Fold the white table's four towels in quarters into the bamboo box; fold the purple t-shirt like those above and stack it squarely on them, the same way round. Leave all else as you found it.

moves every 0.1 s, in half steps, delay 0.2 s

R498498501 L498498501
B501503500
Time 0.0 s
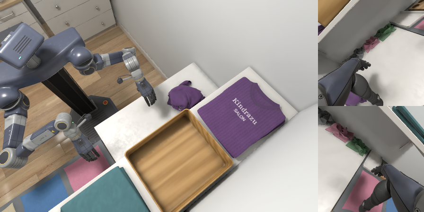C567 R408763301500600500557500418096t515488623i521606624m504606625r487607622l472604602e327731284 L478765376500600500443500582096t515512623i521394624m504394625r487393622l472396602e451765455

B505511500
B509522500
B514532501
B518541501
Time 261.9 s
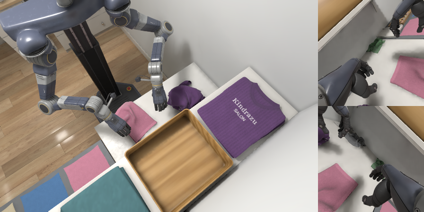C567 R448767329507600495583492444058t515510624i521583625m504583625r487584622l472583609e349744358 L497765362501600490484510598029t515474624i521430625m504429625r488430621l472428609e509727469

Rt500501500m500499500 Lt500502500i500501500m500502500
R498498501t500505500i500497500m500498500
Rt500501500i500499500m500499500 L498498501i500499500
hold
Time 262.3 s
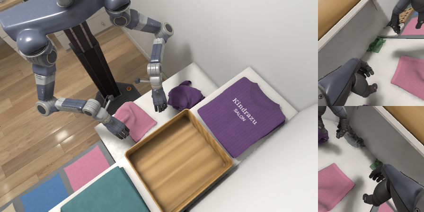C567 R447766326507600496583492445050t515514624i521579625m504580625r487581622l472582609e348742355 L497765361501600491483509598028t515475624i521432625m504431625r488430621l472428609e509727467

Rt500498500 B494500500
B483500500
B469500500
B456500500
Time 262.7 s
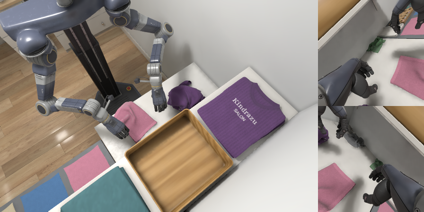C567 R447766327507600496583492445049t515515624i521579625m504580625r487581622l472582609e348742356 L496765361501600492483508598030t515475624i521431625m504431625r488430621l472428609e509727467

L491494510 B447500500
B442500500
B441500501
B443500501
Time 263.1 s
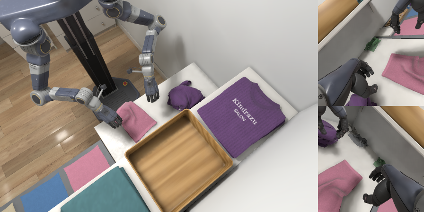C567 R434765345507600496583491445050t515514624i521579625m504580625r487581622l472582609e337742371 L484764379502600491483509598030t515475624i521431625m504431625r488430621l472428609e498728483

B450500500
B459500500
B471500500
B484500500
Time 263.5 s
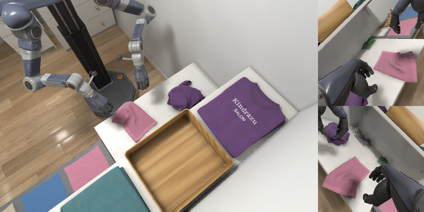C567 R420765365507600495583491445050t515514624i521579625m504580625r487581622l472582609e323742391 L470764399502600491483509598030t515476624i521431625m504431625r488430621l472428609e484727503

hold
hold
hold
hold
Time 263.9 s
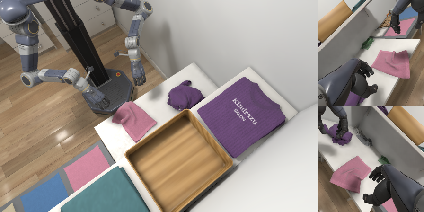C567 R417766369507600496583492445050t515514624i521579625m504580625r487581622l472582609e318742398 L467765403502600491483509598030t515476624i521431625m504431625r488430621l472428609e479727509

hold
hold
hold
hold
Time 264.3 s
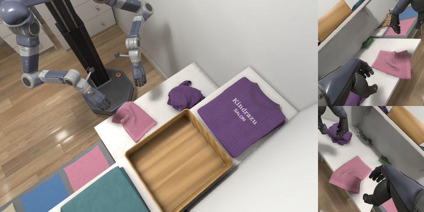C567 R417765369507600496583492446050t515514624i521579625m504580625r487581622l472582609e318742398 L467765403502600491483509598030t515476624i521431625m504431625r488430621l472428609e479727509

hold
hold
R497502503 L497502503
R497512503e500514500 L497512503e500514498
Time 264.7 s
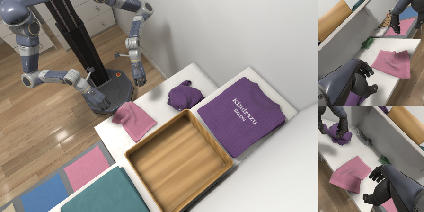C567 R417766369507600496583492445050t515514624i521579625m504580625r487581622l472582609e318742398 L467765403501600491483509598030t515476624i521431625m504431625r488430621l472428609e479727509

R498526501e501528496 L498526501e500528498
R498540500e500538498 L500540500e500540498
R500550500e501544504 L500548500e498544500
R500548502e501544504 L498548501e498544500
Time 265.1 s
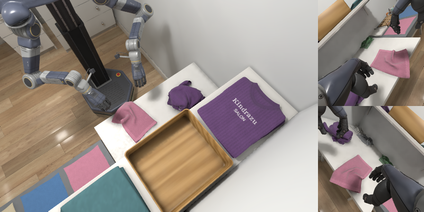C567 R417772369507600496583492446050t515514624i521579625m504580625r487581622l472582609e318747398 L467771403501600491483509598030t515476624i521431625m504431625r488430621l472428609e479733509

R498540501e500540500 L498540501e500540500
R498536501e500538498 L498536501e500538498
R498536501e500538498 L498536501e500538498
R498538501e500538498 L498538501e500540498
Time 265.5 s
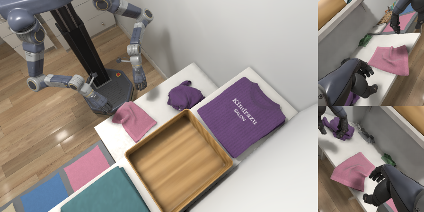C567 R417781369507600496583492446050t515514624i521579625m504580625r487581622l472582609e318755399 L467780403501600491483509598030t515476624i521431625m504431625r488430621l472428609e478740510

R500540502e500540498 L500538502e500540498
R500538502e502540499 L500538502e500540498
R498536501e500540498 L500536502e502538499
R498532501e501538494 L498532501e505536497
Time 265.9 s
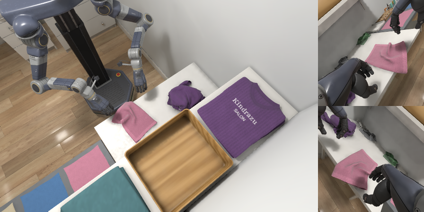C567 R417791369507600496583492445050t515514624i521579625m504580625r487581622l472582609e318766399 L467790403501600491483509598030t515476624i521431625m504431625r488430621l472428609e478752510

R498522501e502530490 L498522501e505530495
hold
hold
hold
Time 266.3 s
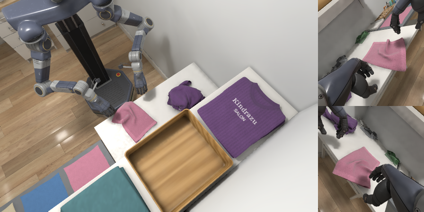C567 R417796369507600496583492445050t515514624i521579625m504580625r487581622l472582609e318772398 L467795403501600491483509598030t515476624i521431625m504431625r488430621l472428609e479758509

hold
hold
R502502499t500501500i500499500r500498500 L498500501496500499500
R507502496500502500500t500503500i500497500m500497500r500496500l500497500 L497500505492500498500t500501500i500499500m500499500r500499500
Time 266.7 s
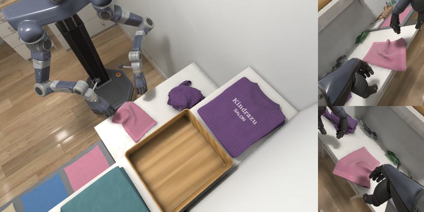C567 R417796369507600496583492445050t515514624i521579625m504580625r487581622l472582609e318772398 L467795403501600491483509598030t515476624i521431625m504431625r488430621l472428609e479757509

R513502489t500505500m500499500 L493502511486498497500
R518506486501504502500t500503500i500497500m500497500r500496500 L492502515481496495500t500502500i500499500m500498500l500499500
R523508483501504502500t500501500i500499500m500499500r500496500l500496500 L490504516476496496500r500499500
R524508479501504502500t500506500i500496500m500498500r500494500l500494500 L487506518474498496500i500499500r500498500l500498500
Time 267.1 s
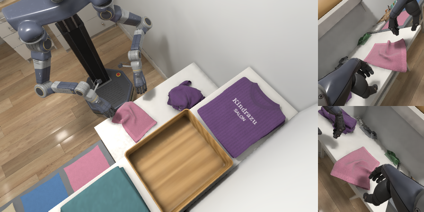C567 R420797367506600496582493444044t515518624i521576625m504578625r487577622l472579609e321771395 L466795405504598482482519597032t515477624i521430625m504430625r488429622l472428609e473762516

R523508481501506502500t500502500m500497500r500496500l500497500 L485506519473498493500i500499500m500499500
R523510483501506502500t500504500i500495500m500491500r500494500l500495500 L485508519471496493500t500502500i500498500m500499500l500498500
R521512482501504502500t500504500i501495500m500495500l500495500 L486508517470496495500e438512553
R518510484501504502500i501495500m500495500r500494500l500495500 L486510517474496496500i500498500m500498500r500499500l500498500e448504545
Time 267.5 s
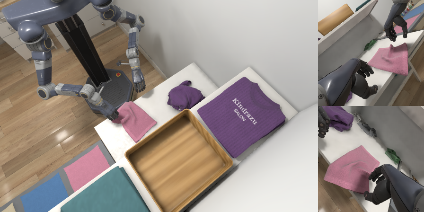C567 R425798363504600497581495441037t515521624i520572625m504575625r487571622l472574609e326769391 L464796407509593464481537591034t515477624i521429625m504428625r487427622l472426609e463767526

R513508489502504500500t500504500i500495500m500495500l500495500 L488510516481498495500i500499500l500499500e459502533
R510506494t500504500i500495500l500496500 L491506510484498496500e472500522
R507506496500502500500t500505500m500495500 L494506509486496497500e492494515
R505504495500504502500t500502500i500499500m500499500r500497500l500496500 L494506509488498499500t500501500i500499500r500499500l500499500e511486515
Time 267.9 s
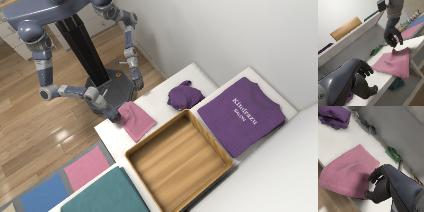C567 R429801360502600499579498439025t515526624i521565625m504566625r487565622l472567609e331767388 L461798410514584447481555581037t515479624i521427625m504426625r487427622l472424609e448769537

R505504495t500507498i500496499m500498499r500496500 L493506511488500497500e516484512
R505504497500502500500t500501500i500499500m500499500 L491506510488498497500e514486510
R504504499502502500500t500508498i500496499m500498500 L490504508488498499500e511490507
R504504499t499501501i500499501m500497501 L492504506488498497500e509492504
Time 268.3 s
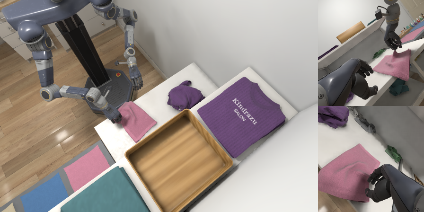C567 R431802359501600499578499437016t516532624i521561625m504563625r487561622l472563609e333767387 L460799412516578440481562576039t515480624i521426625m504426625r487426622l472423609e450766540

R502506499500502502500t500503499i500498499m500499499r500498500l500498500 L492504508488500497500t500501500m500499500r500499500l500499500e509492504
R503508497t500497501i500501500m500499500l500499500 L489506510486498497500e518488500
R505508497t500501500i500499500m500499500l500498500 L487508511484498496500e555474487
R507508498t501508498i500495499m500497500 L490502506486500497500e593458463
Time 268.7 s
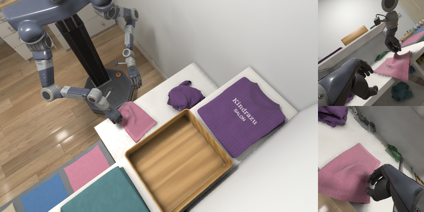C567 R432804358500600500577500436012t515534623i521560625m504561625r487559622l472562609e334766387 L458801413519572433481569570040t514480624i521426625m504426625r487425622l472423609e453763541

Rt502517494i499490497m500495498r500496500l500496500 Le572468466
R500502500t500501500i499500500m500499500
Rt500503500i500499500m500499500l500497500
Rt499494502i500503501m500501501
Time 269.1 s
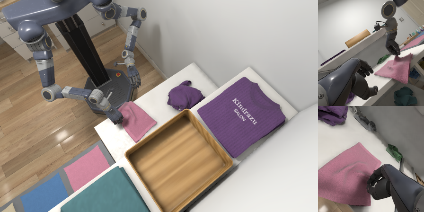C567 R433805357500600500577500436000t516543621i521554623m504558624r487557622l472559609e335766387 L457801413520568429482573566040t514481624i521426625m504425625r487425622l472423609e466757536

Rt500505498i500497499m500498499r500499500l500498500
Rt499494502i500503501m500500501r500504500l500504500
R500500502
Rm500501501
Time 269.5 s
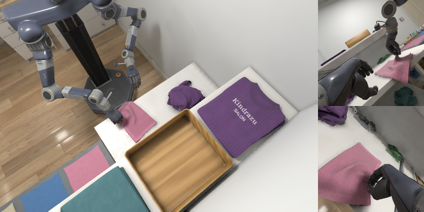C567 R433805357500600499577500436000t516542622i521555624m504557624r487555622l472557609e335766387 L457801413520568429482573565040t514481624i521426625m504425625r487425622l472423609e466757536

hold
hold
Rt500505500i500496500m500495500r500494500l500494500
hold
Ri500496500m500495500r500494499l501494500
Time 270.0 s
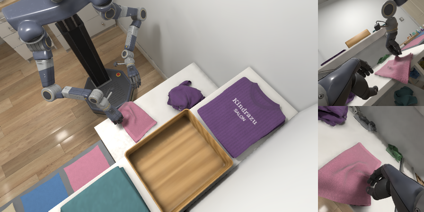C567 R433805358500600500577500436006t515536624i521558625m504557626r487558622l472560609e335766387 L457801413520568429482573566040t514481624i521426625m504425625r487425622l472423609e466757536

R500500502t500504500i500496500m500494500r500494499l501494500
Rt500504500i500496500r500494500l500494500
R498502501t500504500i500495500m500494500l500495500
R498502500t500505500i500495499
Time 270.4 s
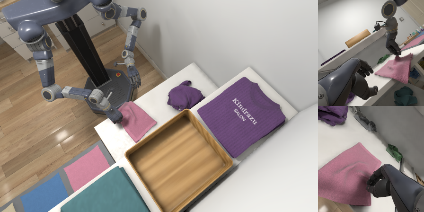C567 R433805358500600500577500436000t515541625i521553626m504550626r487549622l472552610e335766387 L457801413520568429482573566040t514481624i521426625m504425625r487425622l472423609e466757536

Rt500506499i500494498m500497499
Rt501508497m500497498
Rt502516494i499492497m500495497
Rt503523490i498488495m501493496
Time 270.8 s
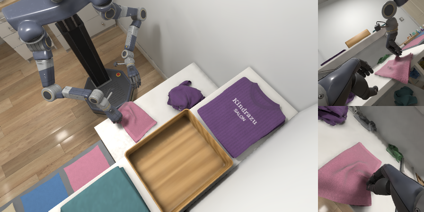C567 R433806357500600500577500436000t515542625i521551626m504548626r487547622l472549610e335766387 L457801413520568429482573566040t514481624i521426625m504425625r487425622l472423609e466757536

Rt503523490i498487495m501493496
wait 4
R497500503502502500500
R497502505
R496502509500504500500
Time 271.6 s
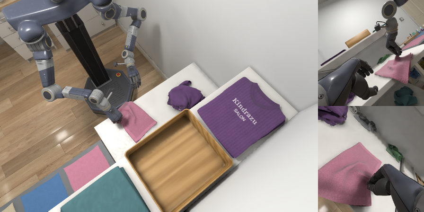C567 R433806357500600500577500436000t514545624i519552626m503548626r487547622l472549610e335766387 L457801413520568429482573566040t514481624i521426625m504425625r487425622l472423609e466757536

R493500513
R489500518500506500500
R489502520500508500500
R490502522500508500500
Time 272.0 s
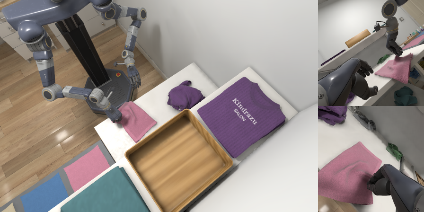C567 R432806360500600500575500434000t514545624i519552626m503548626r487547622l472549610e335768389 L457801413520568429482573566040t514481624i521426625m504425625r487425622l472423609e466757536

R490500522500508500500
R488500522500508500500t501499500i502498499m501503499r500504500l500504500
R489502520500508500500t501498500i502499500m500503500
R488502522500508500500
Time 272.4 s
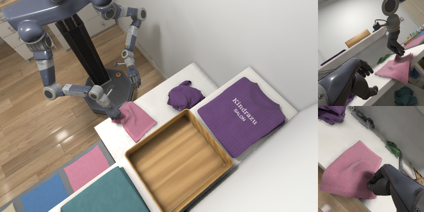C567 R430807364500600500571500429000t514544624i519552626m503548626r487547622l472549610e334771392 L457801413520568429482573566040t514481624i521426625m504425625r487425622l472423609e466757536

R488500522500508500500t500503499i500497499
R491502520500506500500
R491502518500506500500m500499500
R492500515t501503499m501499499
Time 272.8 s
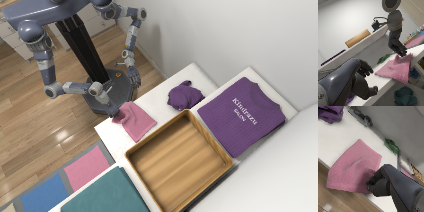C567 R428807369500600500566500425000t514542624i521552626m503550626r487551622l472553610e333773396 L457801413520568429482573566040t514481624i521426625m504425625r487425622l472423609e466757536

R494500509500502500500
hold
Rt501504499i500497499
hold
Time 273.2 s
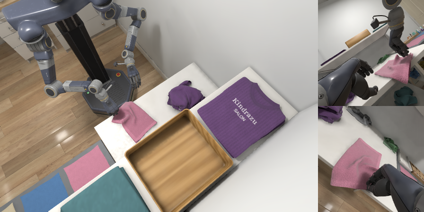C567 R426808371500600500564500423000t514542624i521552626m504550625r487551622l472553610e332774398 L457801413520568429482573566040t514481624i521426625m504425625r487425622l472423609e466757536

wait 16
Rt500503498
hold
hold
Rt500504499
R500500498
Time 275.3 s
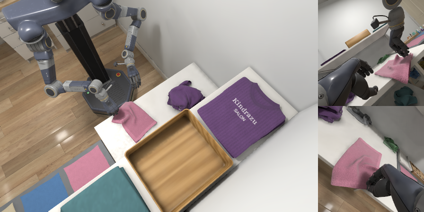C567 R426808371500600500564500423000t514542624i522552626m504550625r487551622l472553610e332774398 L457801413520568429482573566040t514481624i521426625m504425625r487425622l472423609e466757536

R502500492
R506498483
R513496470
R518498459
R521502456
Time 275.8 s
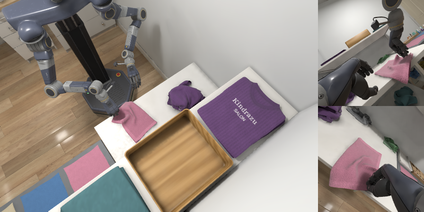C567 R427808369500600500564500423000t514542624i522552626m504550625r487551622l472553610e333774397 L457801413520568429482573566040t514481624i521426625m504425625r487425622l472423609e466757536

R521510458
R519522465
R512526474t501507498i499495498m500494499r500496500l500496500
R506520483t502515494i499491496m500492498
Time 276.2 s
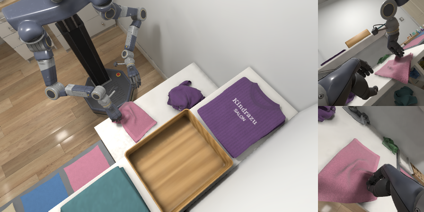C567 R432809360500600501564501423000t514543624i522552626m504550625r487551622l472553610e338770391 L457801413520568429482573566040t514481624i521426625m504425625r487425622l472423609e466757536

R504512493t503522491i499487495m500491497
Re501496494
Rt503522491i498488495m501494497
Ri496488495
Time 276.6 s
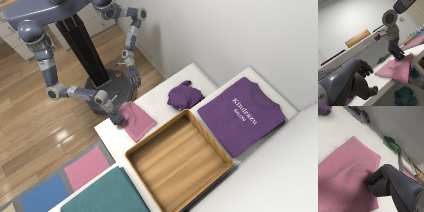C567 R435813356500600500564500423000t515545624i523550625m503546625r487547622l472549610e340769390 L457801413520568429482573566040t514481624i521426625m504425625r487425622l472423609e466757536

hold
hold
R498504501
hold
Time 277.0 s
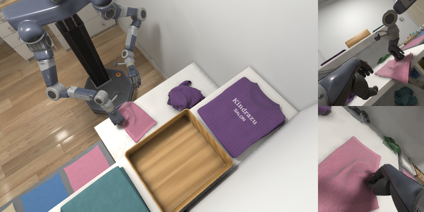C567 R435813356500600500564500423000t514547623i521552626m504546625r487547622l472549610e340769390 L457801413520568429482573566040t514481624i521426625m504425625r487425622l472423609e466757536

hold
R495504503
R495504505
R492504508
R486504515t503518492
R483504520
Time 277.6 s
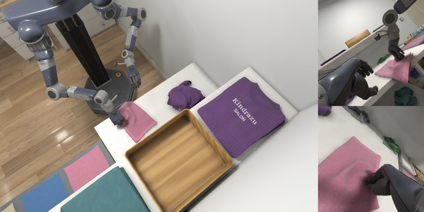C567 R435813356500600500564500423000t514547623i521552626m504546625r487547622l472549610e340769390 L457801413520568429482573566040t514481624i521426625m504425625r487425622l472423609e466757536

R479504526
R479506528
R479506528
R477506525
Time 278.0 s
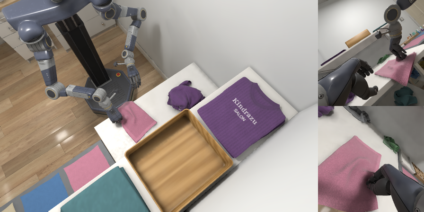C567 R431813360501600500564500423000t514547623i521552626m504546625r487547622l472549610e337771393 L457801413520568429482573566040t514481624i521426625m504425625r487425622l472423609e466757536

R477506525
R479506528
R479506528
R479506528
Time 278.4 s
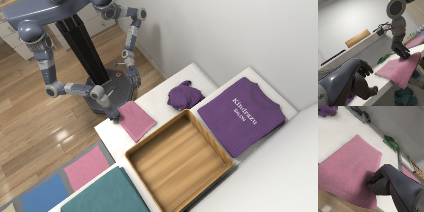C567 R427813365501600500564499423000t514547623i521552626m504546625r487547622l472549610e332775399 L457801413520568429482573566040t514481624i521426625m504425625r487425622l472423609e466757536

R480506524
R483506520
R488506516
hold
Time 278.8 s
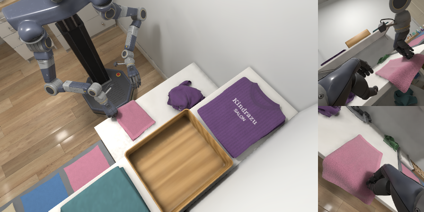C567 R423813370501600500564499423000t514547623i521552626m504546625r487547622l472549610e330777404 L457801413520568429482573566040t514481624i521426625m504425625r487425622l472423609e466757536

hold
R497504505
hold
R497506505
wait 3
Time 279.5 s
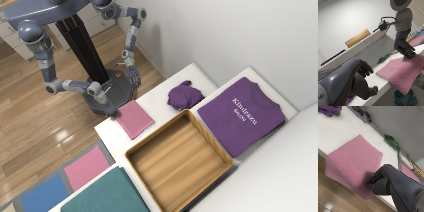C567 R423813370501600500564499423000t514547623i521552626m504546625r487547622l472549610e329778404 L457801413520568429482573566040t514481624i521426625m504425625r487425622l472423609e466757536

R500494502
R502484500
R512478495500500502500
R526472488500498502500
R544476480
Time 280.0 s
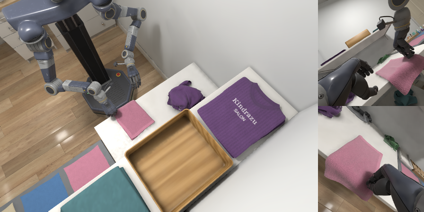C567 R424811370500600500564500423000t514547623i521552626m504546625r487547622l472549610e330777403 L457801413520568429482573566040t514481624i521426625m504425625r487425622l472423609e466758536

R561482472500496500500
R574486467
R581490464500496498500t501496501i500498499m500504500r500504500l500504500e570454451
R579494464500496498500e569452461
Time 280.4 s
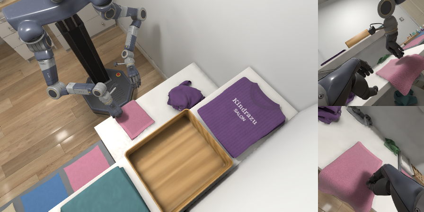C567 R437807364499600500566501425000t514547623i521552626m504546625r487547622l472549610e343769391 L457801413520568429482573566040t514481624i521426625m504425625r487425622l472423609e466757536

R577496463499496498500t500496500e570454474
R579502462499496498500t500500499i500496499
R580506460500496500500
R575512463500496500500t500502500
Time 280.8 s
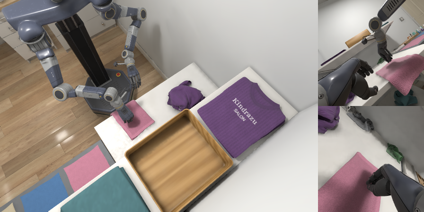C567 R456806356499600501568501427000t515545623i522553626m504548624r487551622l472553610e359759384 L457801413520568429482573566040t514481624i521426625m504425625r487425622l472423609e466757536

R566516467t500501500
R547522475499498498500
R529526482t500500499i499497499
R511526490
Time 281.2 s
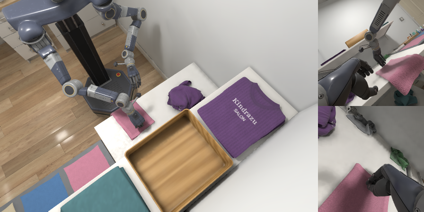C567 R471810349499600501570502429000t515546623i523553626m504549625r487551622l472553610e377749387 L457801413520568429482573566040t514481624i521426625m504425625r487425622l472423609e466757536

R501522496498500500500
R499514498t501509497i499492497m500495499r500496500l500496500
Rt502517494i499489496m500494499
R494508501t502520492i498488495m501494498
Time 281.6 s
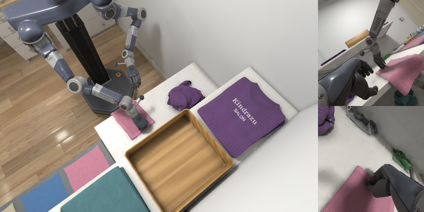C567 R474813348500600500570501429000t514544623i522551626m504548624r487550622l472552610e381747390 L457801414520568429482574565040t514481624i521426625m504425625r487425622l472423609e466757536

hold
Rt503518492
Rt503518493i497488495m501495498
hold
